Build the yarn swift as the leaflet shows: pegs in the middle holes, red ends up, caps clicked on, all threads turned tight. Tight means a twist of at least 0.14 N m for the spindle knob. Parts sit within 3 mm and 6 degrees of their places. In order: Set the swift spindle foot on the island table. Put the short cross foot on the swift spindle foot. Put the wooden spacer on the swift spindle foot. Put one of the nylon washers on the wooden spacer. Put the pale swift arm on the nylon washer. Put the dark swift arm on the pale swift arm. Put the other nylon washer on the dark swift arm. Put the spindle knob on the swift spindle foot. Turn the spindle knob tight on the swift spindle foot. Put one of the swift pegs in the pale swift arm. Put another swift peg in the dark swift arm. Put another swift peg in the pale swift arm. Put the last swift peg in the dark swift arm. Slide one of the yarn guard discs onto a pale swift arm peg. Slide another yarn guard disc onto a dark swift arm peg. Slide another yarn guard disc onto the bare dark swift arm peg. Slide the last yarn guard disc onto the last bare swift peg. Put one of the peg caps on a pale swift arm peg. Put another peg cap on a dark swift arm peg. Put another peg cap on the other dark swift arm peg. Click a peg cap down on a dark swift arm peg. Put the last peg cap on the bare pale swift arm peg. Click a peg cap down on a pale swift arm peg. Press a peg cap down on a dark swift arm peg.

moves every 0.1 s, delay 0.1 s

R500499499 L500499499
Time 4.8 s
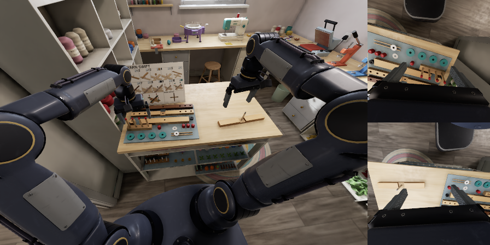C551 R561598357500600500405500469110e570539280 L444618348500600500405500469110e429544273 E483550

L500491499
L500479499
L500469498
L500463498
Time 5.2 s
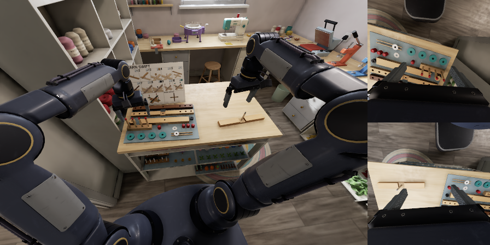C551 R561598357500600500405500469110e570539280 L444612348500600500405500469110e429544272 E483550

L500467499
L499475499
L499486499
L500494499
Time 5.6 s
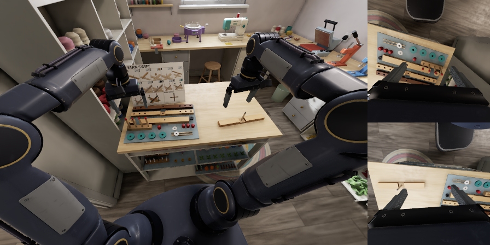C551 R561598357500600500405500469110e570539280 L444599348500600500405500469110e430543271 E483550

L500499499
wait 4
L499499498
hold
hold
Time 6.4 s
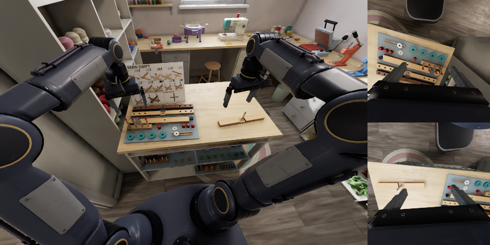C551 R561598357500600500405500469110e570539280 L444599348500600500405500469110e430543271 E483550

hold
B501497498
B504490492
B507480485
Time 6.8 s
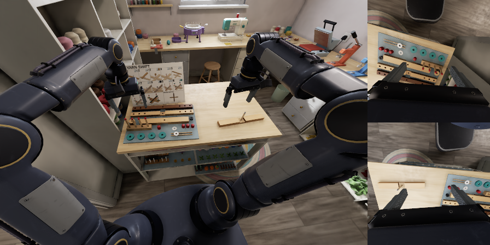C551 R561598358500600500405500469110e570539280 L444599348500600500405500469110e430543271 E483550

B510470478
B513461472
R502500499 B516453466
B517447461
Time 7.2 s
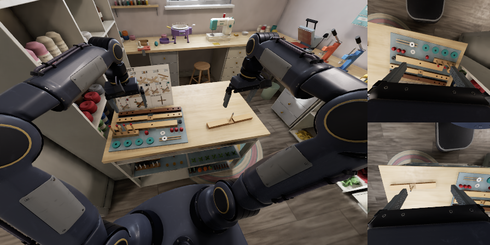C551 R561598358500600500405500469110e568539279 L444599349500600500405500469110e428543269 E483550

B518443457
B519439455
B520436453
B520436453
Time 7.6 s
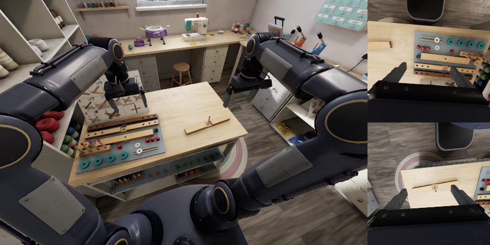C551 R561598357500600500405500469110e567539279 L444599348500600500405500469110e427543268 E483550

B520437454
B519441457
B517448461
B515455466
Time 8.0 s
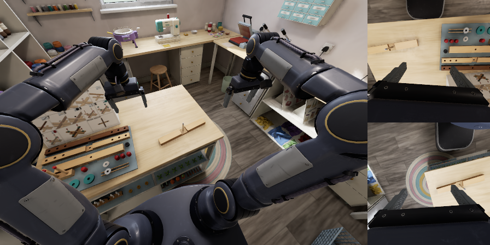C551 R560598357500600499405500469110e567539278 L443599348500600500405500469110e427543267 E483550

B513462472
B510471479
B507480486
B503490493
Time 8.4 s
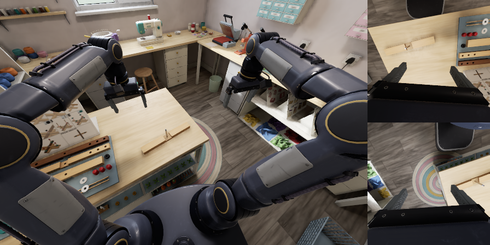C551 R560598357500600500405500469110e569539279 L443599348500600500405500469110e428543269 E483550

hold
hold
hold
hold
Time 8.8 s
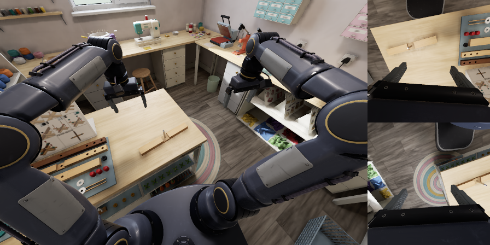C551 R560598357500600500405500469110e571539280 L443598348500600500405500469110e430543271 E483550

hold
hold
hold
E511501
E536502
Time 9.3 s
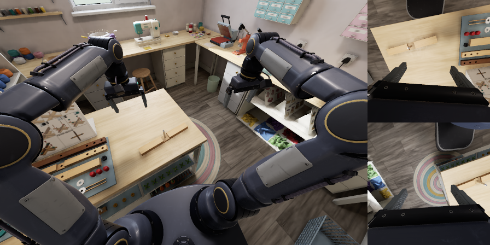C551 R561598357500600500405500469110e571539280 L444599348500600500405500469110e430543271 E483550

E569504
E602506
E625508
E635509
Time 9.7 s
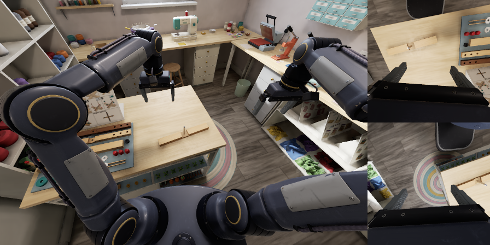C552 R596598334500600500400500500110e582539257 L482598361500600500400500500110e445543291 E501551

E629508
E610507
E578505
hold
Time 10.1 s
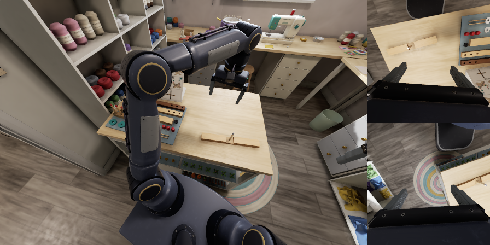C554 R635597272500600500414500551110e583539213 L551598354500600500414500551110e484542313 E532553

hold
hold
hold
hold
hold
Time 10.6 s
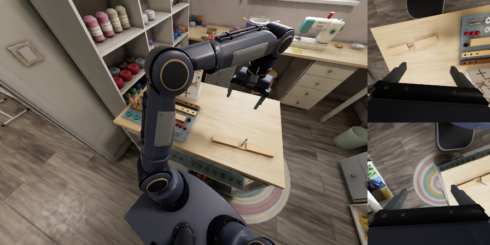C554 R638597258500600500419500559110e581538205 L563598348500600500419500559110e492542314 E537554

hold
R492503510 L488504505500505500500
R484508522 L477509510500510500500
R475513533 L466514515500514500500
R471516538500499500460 L460516518500516500460
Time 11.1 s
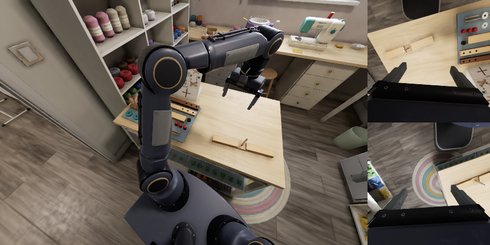C554 R634599265500600500420500559110e582538206 L556600351500600500426500567110e488542315 E537554

R470518540500499500460 L459517519500517500460
R471521540500500500460 L462517517500516500460
R471524540501500500460 L463519516500516500500
R472525539501500500460 L463521517500516500460
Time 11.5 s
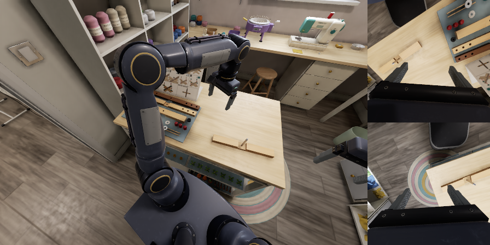C554 R623607280500600499419501559093e585539212 L542607358500600500442500582103e477540314 E537554

R472525538501499500460 L461524518500516500467
R473525537501499500472 L460525518500517500500
R472526538 L458526518500518500500
R472525538 L459526518500518500500
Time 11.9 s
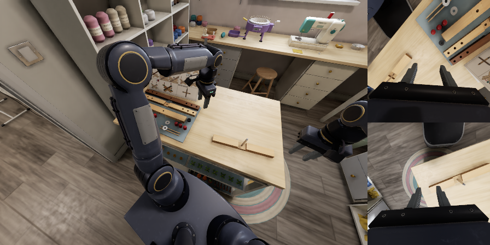C554 R609620299500600500419500558036e590540224 L522619367500600500468501595056e469541314 E537554

R473526538 L459526519501518500500
R473528537 L459526519501518500500
R474530536 L461525517500517500500
R475531535 L462524516500517500500
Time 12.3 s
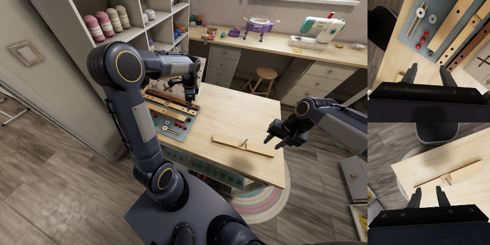C554 R597632316500600500419500558036e592544241 L505631375500600500495500600056e464542315 E537554

R478530531500499500500 L464525516500516500500
R481525526 L466526515501514500500
R486519519 L465528516501514501500
R491512512 L464530516500515501500
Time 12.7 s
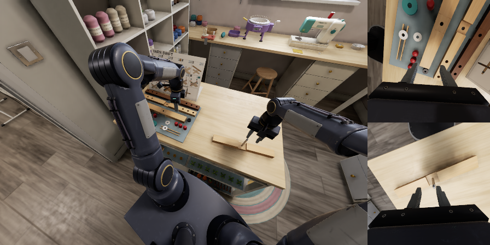C554 R588645329500600499418501557036e591550257 L489643382500600500518500598056e462544319 E537554

R496505506 L467528514500515500500
R499501501 L472524512501513500500
L479518509501509500500
L486511506501506500500
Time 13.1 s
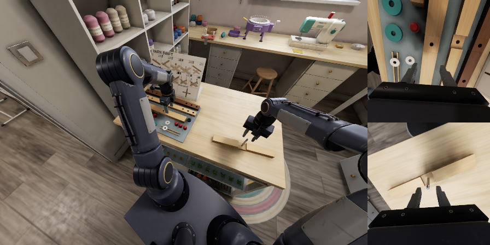C554 R586647331500600500418500557036e590552262 L475655388500600500538500593056e460549326 E537554

L493504502
L498501499500501500500
hold
hold
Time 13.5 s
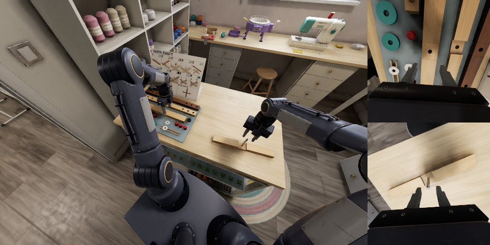C554 R586647331500600500418500557036e590552262 L472658389500600500542500591056e459551329 E537554

L500498499
hold
R500499498
R500499497
hold
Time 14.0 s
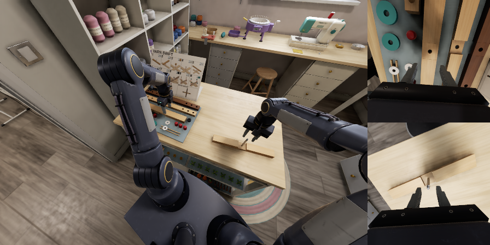C554 R586647331500600500418500557036e590552261 L472657389500600500542500591056e459551329 E537554

hold
hold
R501511499
R501522498501500500500
R501528498
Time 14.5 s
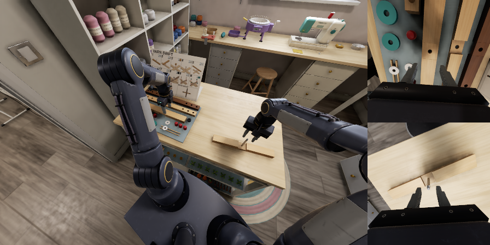C554 R586647331500600500418500557036e590553262 L472657389500600500542500591056e459551329 E537554

R501528499
R500523499
R500515499500500500464
R500507499
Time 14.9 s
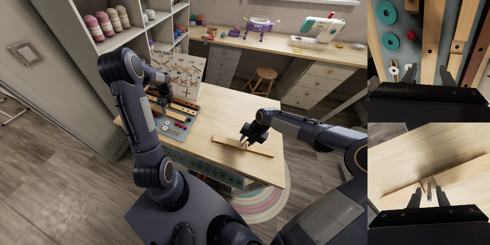C554 R586661331500600500418500557036e591557267 L472657389500600500542500591056e459551329 E537554

R500504499
hold
hold
hold
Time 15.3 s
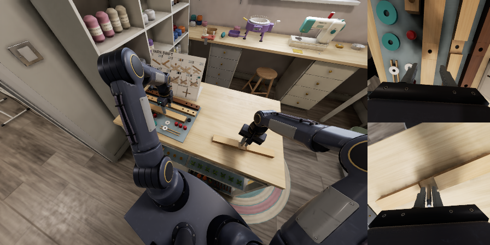C554 R586663331500600500418500557010e591558268 L472657389500600500542500591056e459551329 E537554

hold
hold
R497490500500502500500 L501507499
R493481502500505500500 L501514498501500501500
R486481506501510500500 L501517498
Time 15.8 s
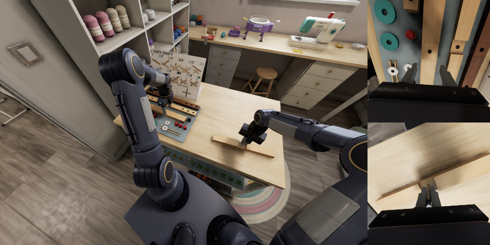C554 R585661331500600500420500559010e591557267 L472660389500600500541500591056e459551329 E537554

R481486508501515500500 L501516499
R476490510500517500500 L500514499
R474494511500517500500 L499510499500500500460
R476497511500517500500 L500506499500500500460
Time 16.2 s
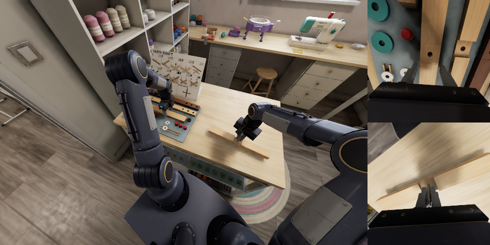C554 R576656335500600500435500576010e585555268 L473667389499600500542500591056e460554333 E537554

R478498509501517500500 L500503499500500500460
R479499508501518500500
R478500509500518501500 L500499498500500500460
R477501510500517501500e486506512 L500498499501500500490
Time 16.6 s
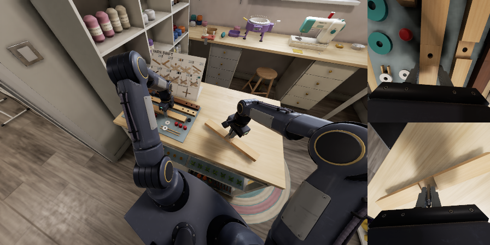C554 R566656340500600500458500591010e577555273 L473668389499600500542500591044e460555334 E537554

R476503511501516500500e485507513 L501498499501500500490
R477505510501516500500 L500498499500500500490
R479507508500515500500
R486508505500510500500 L500499499
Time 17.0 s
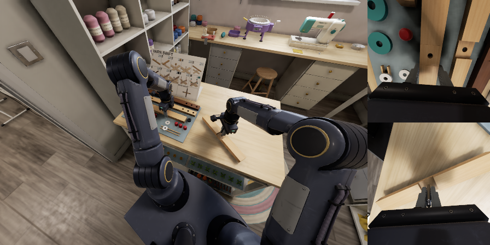C554 R556658344500600500483500598010e570558278 L473668389500600500542500591044e460555334 E537554

R491508503500506500500
R496508501
R499508499500501500524
R501505498
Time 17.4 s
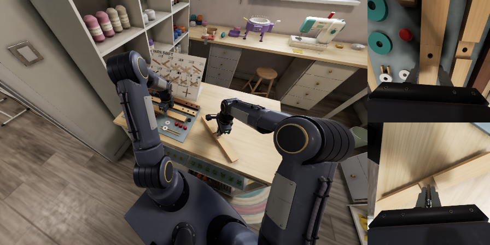C554 R553662346500600500491500600010e566560281 L473668389499600500542500591044e460555334 E537554

hold
hold
hold
R500500499
